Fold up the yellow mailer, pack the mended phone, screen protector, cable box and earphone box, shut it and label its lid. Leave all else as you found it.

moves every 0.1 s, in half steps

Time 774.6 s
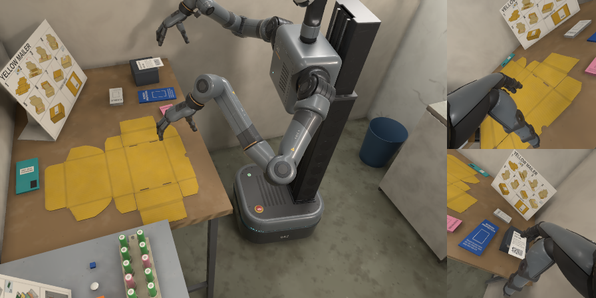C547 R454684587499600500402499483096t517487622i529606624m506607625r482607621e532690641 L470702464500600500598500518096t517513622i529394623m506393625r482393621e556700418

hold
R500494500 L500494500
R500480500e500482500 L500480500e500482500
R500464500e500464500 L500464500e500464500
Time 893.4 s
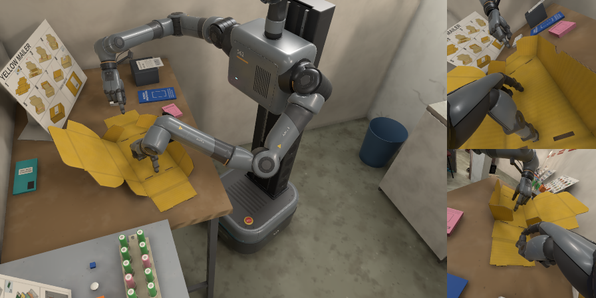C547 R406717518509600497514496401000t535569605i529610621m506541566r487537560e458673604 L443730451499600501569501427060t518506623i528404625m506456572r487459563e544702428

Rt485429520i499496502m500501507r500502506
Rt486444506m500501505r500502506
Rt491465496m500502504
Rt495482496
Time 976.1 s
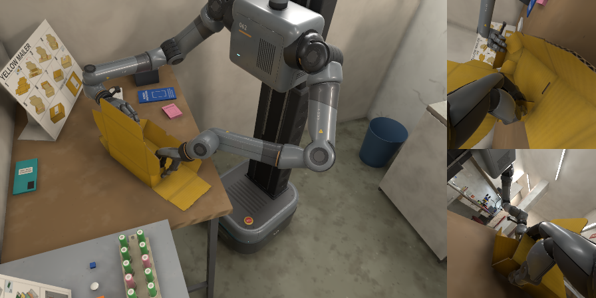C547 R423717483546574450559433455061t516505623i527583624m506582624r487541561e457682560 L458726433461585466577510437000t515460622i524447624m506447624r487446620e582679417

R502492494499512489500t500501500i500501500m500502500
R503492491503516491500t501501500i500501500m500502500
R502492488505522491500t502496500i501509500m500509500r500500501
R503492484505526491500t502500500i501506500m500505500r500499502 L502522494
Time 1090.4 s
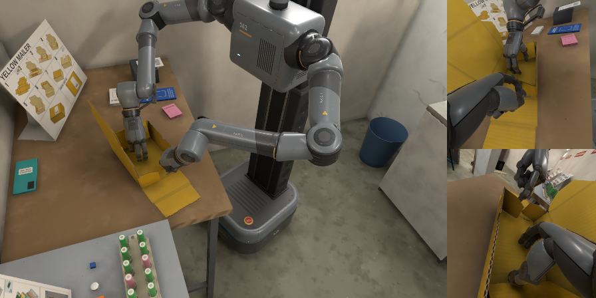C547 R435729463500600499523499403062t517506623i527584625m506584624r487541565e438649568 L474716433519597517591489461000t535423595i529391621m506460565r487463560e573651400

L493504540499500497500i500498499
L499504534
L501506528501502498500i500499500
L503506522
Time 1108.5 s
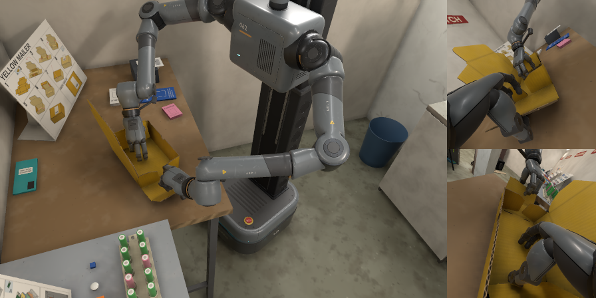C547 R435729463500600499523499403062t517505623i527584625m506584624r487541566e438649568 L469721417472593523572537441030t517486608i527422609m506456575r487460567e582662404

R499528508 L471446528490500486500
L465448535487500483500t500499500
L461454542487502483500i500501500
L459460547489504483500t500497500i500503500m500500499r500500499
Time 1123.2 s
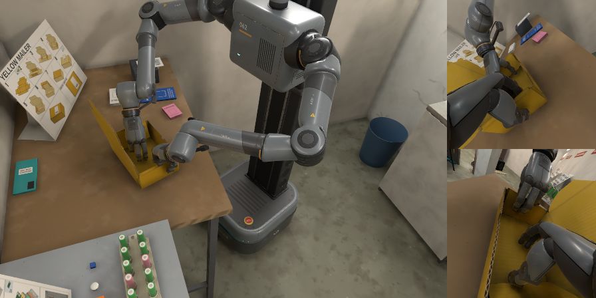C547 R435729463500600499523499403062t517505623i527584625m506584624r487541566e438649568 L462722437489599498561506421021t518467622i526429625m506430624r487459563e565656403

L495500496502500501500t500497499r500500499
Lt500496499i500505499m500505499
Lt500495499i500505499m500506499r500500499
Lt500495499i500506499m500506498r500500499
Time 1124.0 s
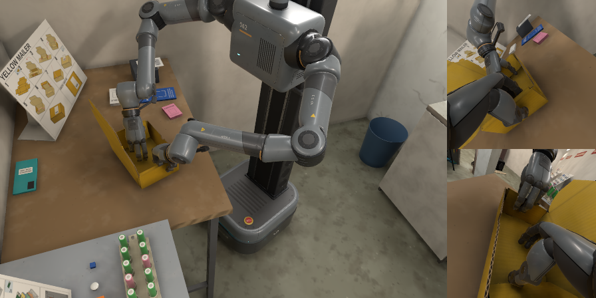C547 R435729463500600499523499403062t517505623i527584625m506584624r487541566e438649568 L462722437488599499561507421013t517463622i525433624m506434624r487459561e565656403

Lt501489496i499507498m500508497r500499498
Lt501488496i499508498m500509497r500499498
Lt501487496r500499498
Lt502486495i499508498r500499498
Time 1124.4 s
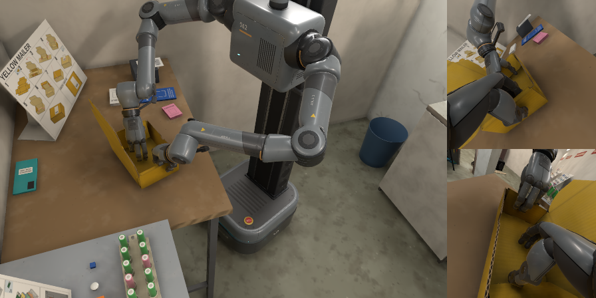C547 R435729463500600499523499403062t517505623i527584625m506584624r487541566e438649568 L462722437488599499561507421010t517462621i525435624m506435624r487458559e565656403

Lt502485495i499508498m500509497
Lt502485494i499509497r500500498
Lt502484494m500510496r500500499
Lt502482492i499510497m500511495
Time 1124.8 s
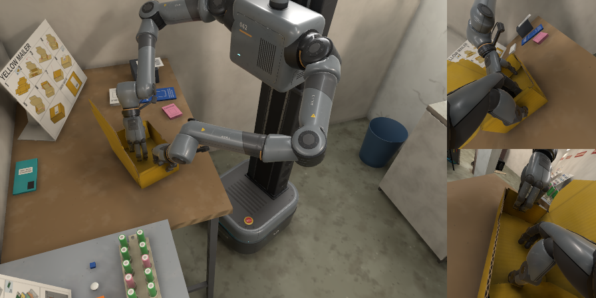C547 R435729463500600499523499403062t517505623i527584625m506584624r487541566e438649568 L462722437488599499561507421009t517461622i525436624m506436624r486457557e565656403

Lt502485494i499508498m500509496
R499522508499498497500t500507501i500498500m500497500 Lt502481492i499510497m500511495
R497490509498490499500t501517500i499493500m500493500r500500499 Lt503479491i499511497m500512495
R494452511497480503500t502527497i499488499m500487498r500500497 Lt503478490i499512496m500513494
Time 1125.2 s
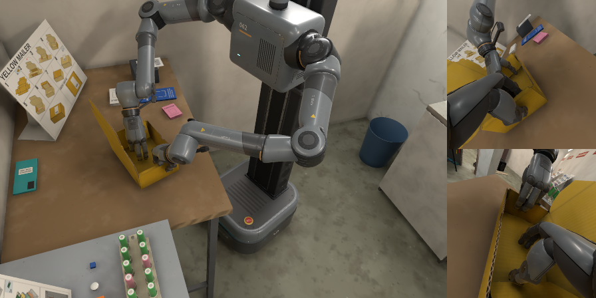C547 R435728464500600500526500403053t517512623i527582625m506581624r487541566e438648569 L461722437488599499561507421007t517460621i525437624m506437624r486457557e565656403

R490420509496470507500t503532494i499484498m500484497 Lt503481492i499511497m500512495
R491416520497464508500t502526492i499484497m500484496r500500497 Lt502486494i499508497m500510496
R484430541497462509500t501514496i499488498m500488498r500500497 Lt502486495
R476452559497462508500t498480505i501507502m500507503r500499504 Lm500509496
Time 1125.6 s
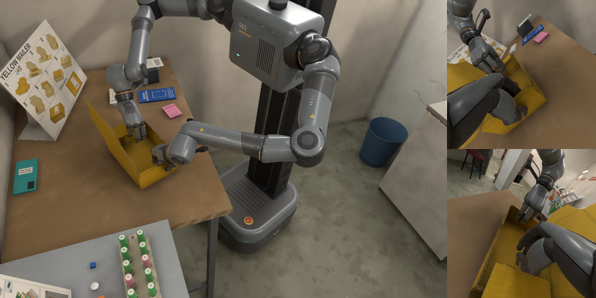C547 R432712469494600496549499413001t519545616i525563622m506562620r487541562e438638574 L461722437488599499561507421007t517460621i525436624m506437624r486457557e565656403

R471488568499470504500
R478510552499484502500t498480505i501509502
Rt499491502m500503501
R499502504t499495501
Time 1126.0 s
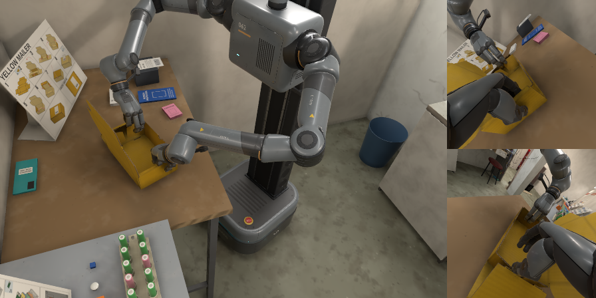C547 R428711479492600494561500420033t517523623i526573625m506573624r487540566e439635579 L461722437488599499561506421007t517460622i525436624m506437624r486457557e565656403

Rt500496500 L503500497
Rt500497500
L500500500
hold
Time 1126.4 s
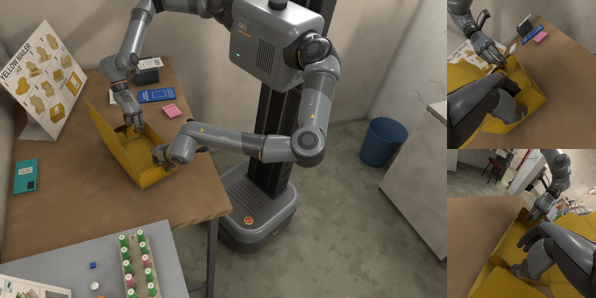C547 R428711479492600495561500420037t517519624i526573625m506573625r487540566e439635579 L461722436488599499561507421007t518460622i525436624m506437624r486457557e566656403

R500500500t500499500 L500500500
R499502504 L502500501
R498506512497498501500t501500500 L506498502
R497518516497496501500t500502500i500499500m500499500 L505498504499500502500
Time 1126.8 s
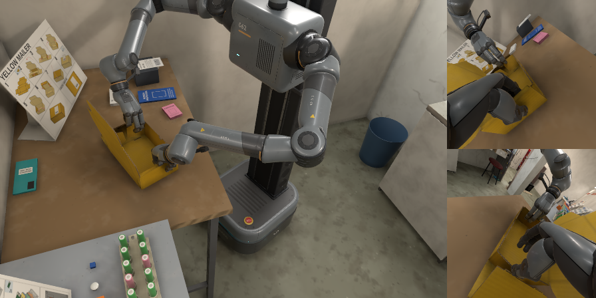C547 R427712480492600494561500421038t517519624i526573625m506573625r487540566e440635580 L462722437488599499561507421007t518460622i525436624m506437624r486457557e566656403

R499536510t501506499i500497499m500497499r500501499
R499546504t501513498i499494499m500494499r500500497
R497544501t502521495i499489498m500490497
R498534499t501518495i499490498m500491497r500500497
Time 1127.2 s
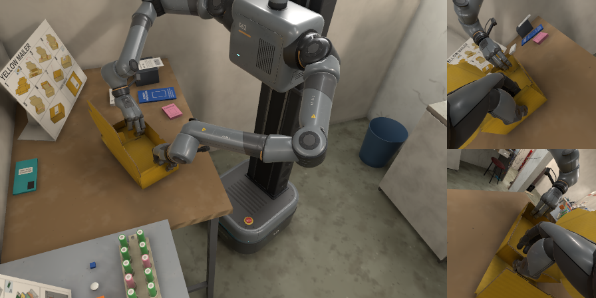C547 R427720481492599493562500422018t518531622i525566624m506567623r487540564e440639579 L462722437488599499561507421006t518460622i525436624m506437624r486457557e566656403

R501524503t501518494i499490497m500491497r500500497
R501516503t501508498i500496499m500496499r500500497
R502512501t501508498i500495499m500494499r500500497
R502512501i500495500m500493499r500500497
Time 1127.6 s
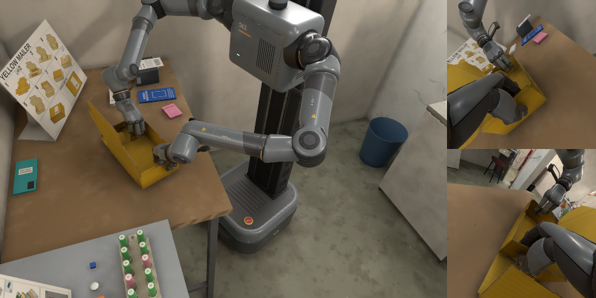C547 R427723481492599493562500422000t518542619i525558622m506561621r487540560e440641579 L462721437488599499561507421006t518460622i525436624m506437624r486457557e566656403

Rt501507498
Rt501504500i500498501m500495500r500501498 L500500500
Rt501501501i500501501m500498501
Rt501498501i500503501m500500501r500501499
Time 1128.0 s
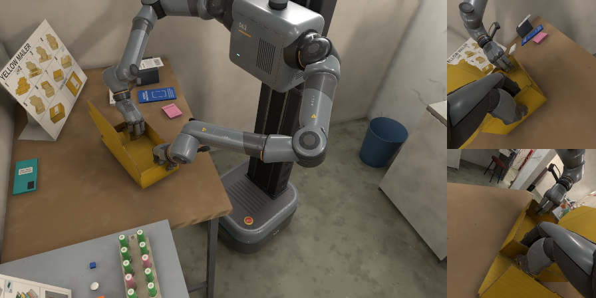C547 R427724481492599493562500422000t517541621i524556623m506559623r487541558e440641579 L462722437488599499561507421006t518460622i525436624m506437624r486457557e566656403

Rt501499501i500501501m500499501r500501499
R500502500t501498501m500500501
Rt501497501i500500501r500501501 L504498501
Rt500497501r500500503 L503496503
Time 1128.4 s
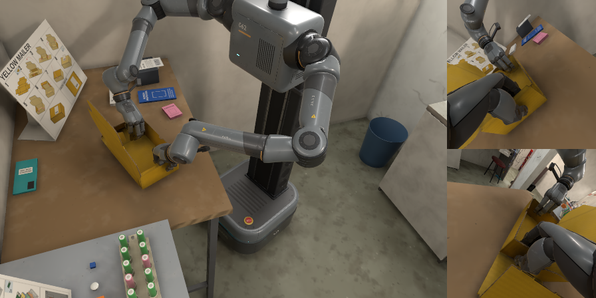C547 R427724481492599494562500422004t518538622i524558624m506559624r487542557e440642578 L462721437488599499561507421006t518459622i525436624m506437624r486457557e567656403

Rt499495501i500505500m500503500r500499504
Rt499492501i501506500m500504500r500497507 L502500501
Rt499492501r500498507
Rt499494501r500500505
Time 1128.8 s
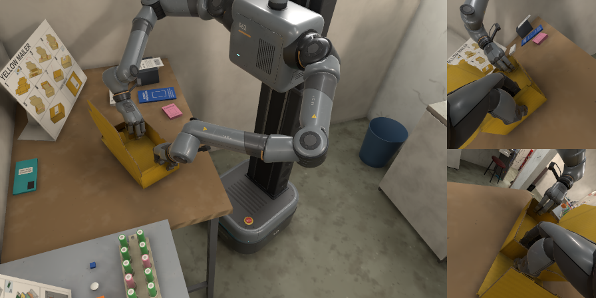C547 R427724481492599494562500422016t517530623i525563624m506563624r487539565e440642578 L463721437488599499561507421006t518459621i525436624m506437624r486457557e567656403

Rm500501501
hold
hold
Rt500501500
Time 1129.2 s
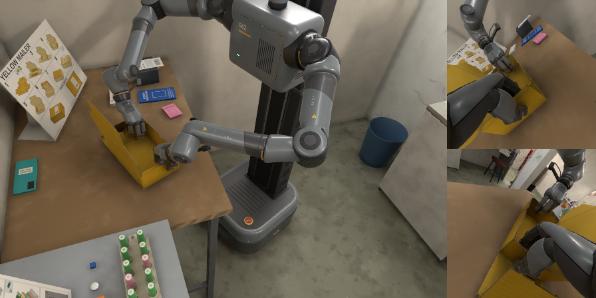C547 R427724481492599493562500422020t516527624i525564624m506564625r487540567e440642578 L463721437488599499561507421006t518459621i525436624m506437624r486457557e567656403

Rt500506500i500496500m500495500
Rt500507500m500494500
Rt500506500i500495500m500494500
Rt501506500i500495500m500494500
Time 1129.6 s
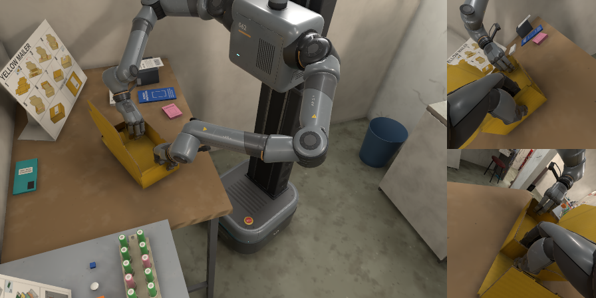C547 R427724481492599493562500422009t516533624i525559625m506557625r487540567e440642578 L463721437488599499561507421006t518459621i525436624m506437624r486457557e567656403

Rt501506500i500495500m500494500
Rt500506500i500495500m500494500
R500502500503500499500t500501499i500495500m500498499
R499504497506500496500t501506498i500499499m500497498
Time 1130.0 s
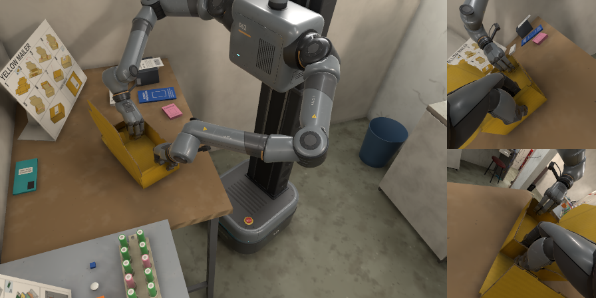C547 R427725481493600495562500422001t516536624i524553625m506553625r487540567e440642578 L463721437488599499561507421006t518459621i525436624m506437624r486457557e567656403

R497508497507500492500t502518493i500494497m500492495r500500498
R495512496508500490500t504528488i499490495m500487493r500500497
R495514496508500490500t504531485i499488494m500485492r500500497
R497518497i499489495r500500497
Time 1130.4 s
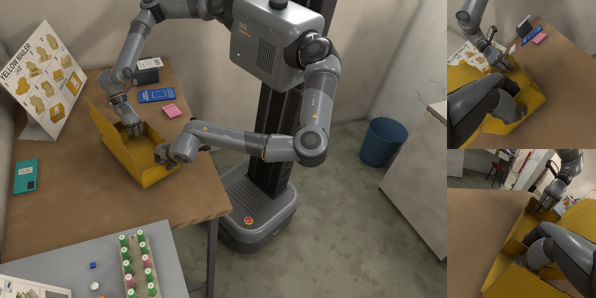C547 R426725481499600500562500422000t516538623i524551623m506553624r487540564e439644574 L463721437487599499561507421006t518459621i525436624m506438624r486457557e567656403

R499520497r500500497
Rr500500497 Lt501487495i500508498m500509496
Rt505529486r500500497
Li500509498m500510496
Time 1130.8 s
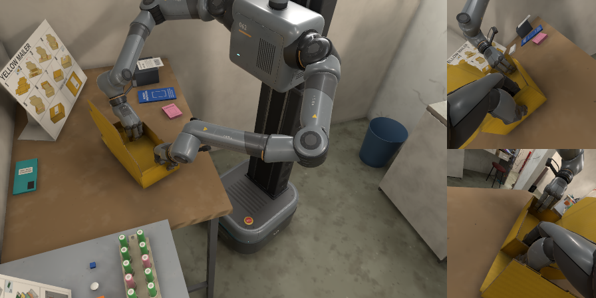C547 R426727481499600500562500422000t516539623i524552623m506553625r487541560e439645573 L463721437487599499561507421005t517459621i525437624m506438624r486457557e567656403

Rr500501497 Lt501486495
Rt503518493i499493497m500490495r500500499
R502504501t500503499i500499499m500498499r500500501
R500500500t500499500i500501500m500501500
Rt500499500i500502500m500502500
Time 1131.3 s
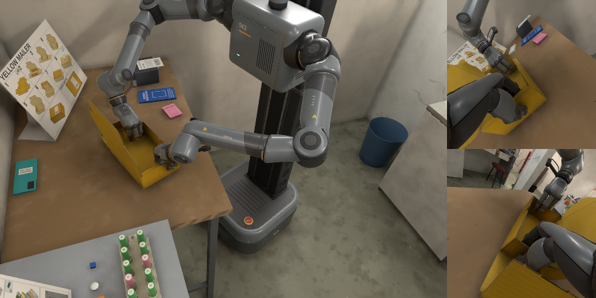C547 R426726481500600500562500422000t516537623i524553623m506554625r487541559e439645574 L463721437488599499561507421004t517459622i525438624m506438624r486457557e567656403

Rt500499500i500502500m500502500
Rt500498500i500503500m500503500
Rt500493500i501508501m500509500r500499502
Rt501486500i501514502m500514500r500499504
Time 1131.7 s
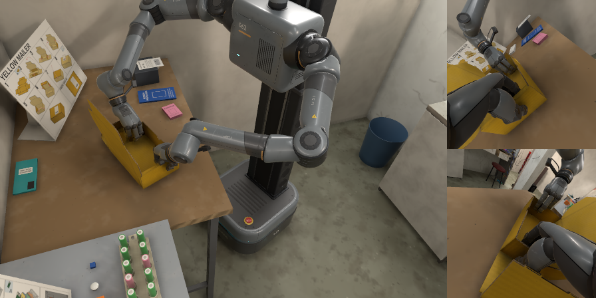C547 R426727481500600500562500422007t516534623i524557623m506558625r487541560e439645574 L463721437488599499561507421004t517459622i525437624m506438624r486457557e567656403

Rt501489500i501512501r500500505
Ri501508500r500500504
Rr500500503
Ri500502500
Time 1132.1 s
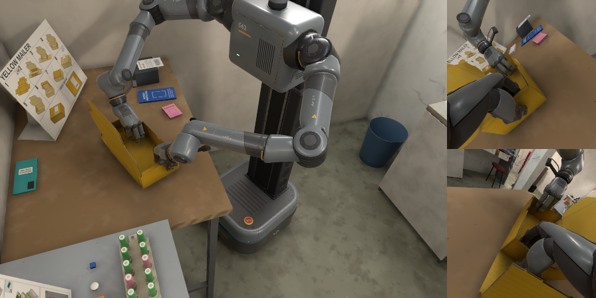C547 R426727481500600500562500422029t517523623i526569624m506570625r487540565e439645574 L463721437488599499561507421004t517459622i525437624m506438624r486457557e567656403

R501494498499500504500
R496482494492498510500
R490474492487496514500
R484474490486496516500
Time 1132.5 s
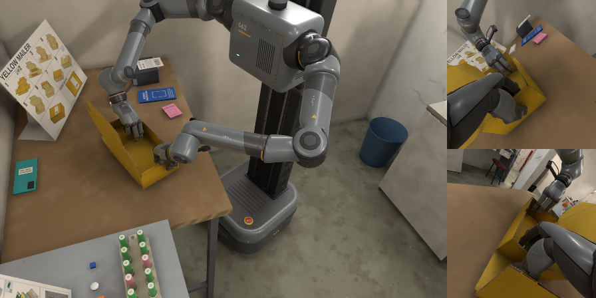C547 R425724480495600496563500422031t517523623i526570624m506570625r487540566e439643576 L462721437488599499561507421004t517458622i525437624m506438624r486457557e567656403

R481482487485496518500e501484511
R476490483485496518500
R473498480487496514500
R467506478490496509500t500501500
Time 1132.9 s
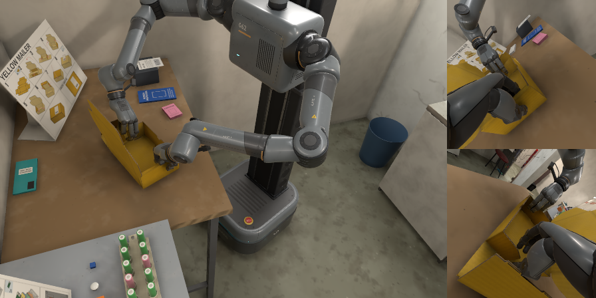C547 R420721476482597485565501424031t517523623i526570624m506570625r487540566e439642577 L463721437488599499561507421004t517458622i525437624m506438624r486457557e567656403

R471510480494498504500
R483506488
R495502496
hold
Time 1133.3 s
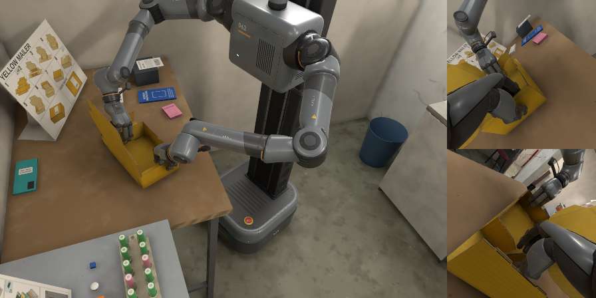C547 R415722473480596482566500425030t517524623i526570624m506570625r487540566e439644574 L462721437488599499561507421004t517458622i525437624m506438624r486457557e567656403

Rt500504500i500497500m500495500
Rt500505500i500496500
Rm500495500
Rt500504500i500496500m500495500
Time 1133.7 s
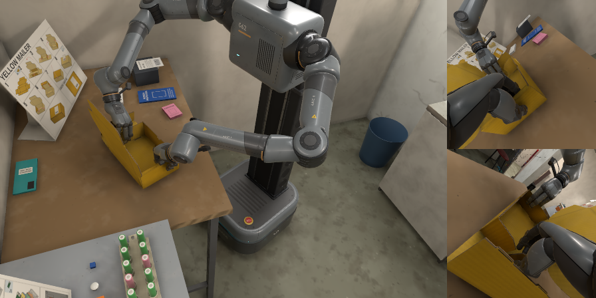C547 R415722473479596482566500425021t517528623i525567624m506565625r487540566e439644574 L463721437488599499561507421004t517458622i525437624m506438624r486457557e567656403

Rt500503500i500496500m500495500
Rt500504500i500496500m500494500
Rt500504500i500496500m500494500
Rt500504500i500496500m500494500
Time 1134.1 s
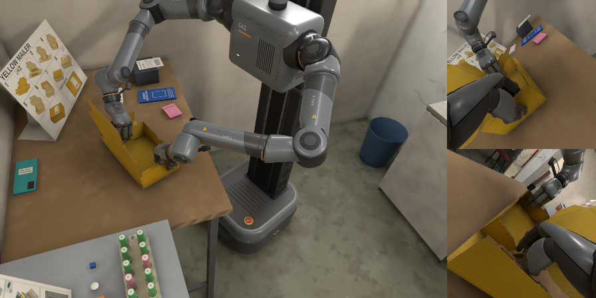C547 R415722473479596482566500425011t517532623i525562624m506558625r487540566e439644574 L463721437488599499561507421004t517458622i525437624m506438624r486457557e567656403

Rt500504500i500496500m500494499
Rt500504500i500496500m500495499
Rt500504500i500496500m500497500
Rt500499500i500496500m500501500
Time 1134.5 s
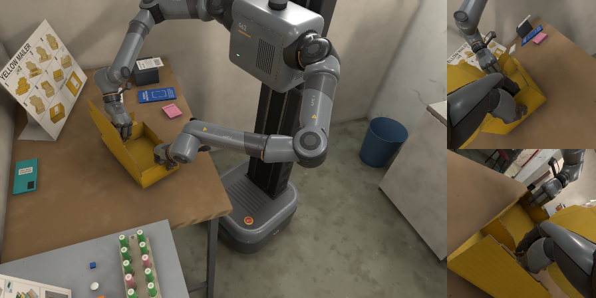C547 R415722473479596482566500425004t517535624i524558624m506553625r487540566e439644574 L463721437488599499561507421004t517458622i525437624m506438624r486457557e567656403

Ri500495500m500500499
Rt500501499m500499499
Rt501512497i500497499m500494498r500500499
Rt502523492i499493496m500489495r500500497
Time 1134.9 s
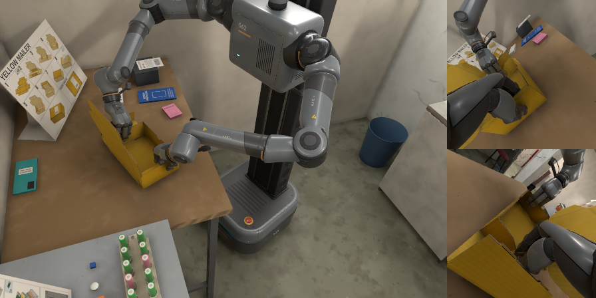C547 R415722473479596482566500425000t517536623i524553624m506553624r487540566e439644574 L463721437488599499561507421004t517458622i525437624m506438624r486457557e567656403

Rt504531486i499488493m500485491
Rt504528487i499487493m500484491r500500497
R502502501499500504500r500500497
R503506503495500509500r500500497
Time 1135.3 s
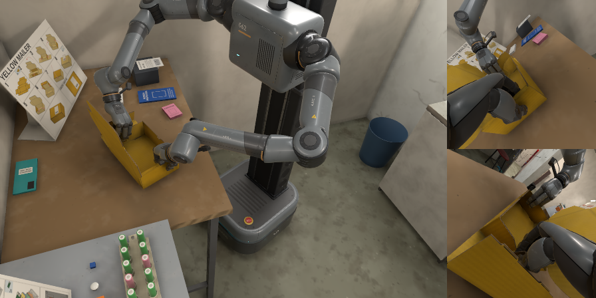C547 R415722473479596481566500425000t517539623i524553623m506553624r487540563e439644574 L462721437488599499561507421004t517458622i525437624m506438624r486457557e567656403

R504508506490500511500r500500497
R508514509487500513500
R508520509490502511500m500484491r500501497
R506524506
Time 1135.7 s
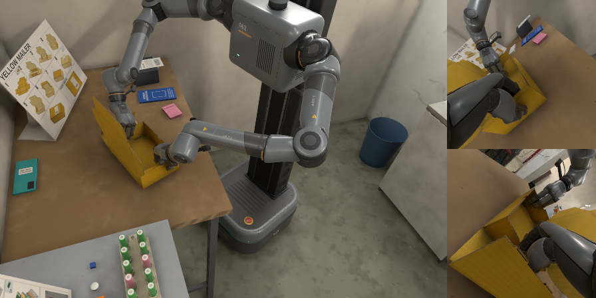C547 R416724474470592474566500425000t516539623i524553623m506553624r487540559e441644579 L463721437487599499561507421004t517458622i525437624m506438624r486457557e567656403

R500516500
Rr500501499
Lt502485493i500510497m500511495
Lt502482491i500511496m500513493
hold
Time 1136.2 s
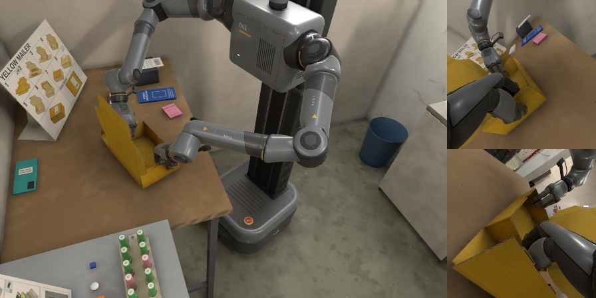C547 R416724473469591473566500425000t516539623i524553623m506553624r487542557e441644579 L463721438487599499561507421003t517458621i525438624m506438624r486457557e567656403

L498502499499500497500t502486494i500509497m500511495r500500499
L499504497496500494500t502484493i500510497m500512495
L499508497492500493500t503481491i499512496m500513494
L499510497488500492500t503479490i499513496m500514493
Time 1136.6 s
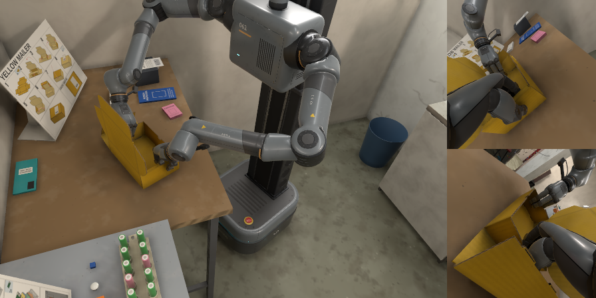C547 R416724473469591473566500425000t516539623i524553623m506553624r487542557e441644579 L463722437491599495561501421003t517458621i525438624m506439624r486457556e565656403

L501512498490500492500
L501518496
L501520496
L502520494501500498500
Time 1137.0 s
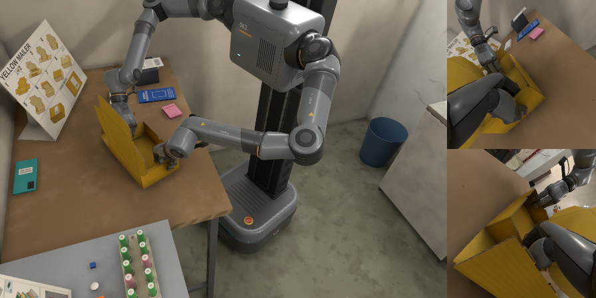C547 R417724473469591473566500425000t516539623i524553623m506553624r487542557e441644579 L463722438492599492561498421003t517458621i525438624m506439623r486457556e564655403

L502520494503500499500
hold
hold
Rt505527487m500483490r500501499 L502522494t502487495i500507498m500508497
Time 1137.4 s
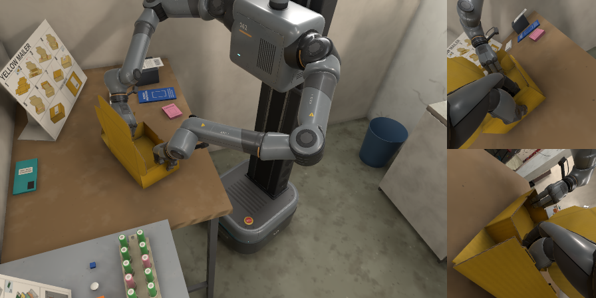C547 R417724473469591473566500425000t516539623i524553623m506553624r487542557e441644579 L463722438492599493561499421003t517458621i525438624m506439623r486457556e564656403

Lt500498500i500501500m500502500
L501524496t500501500i500499500m500499500
L501524496
L502522494
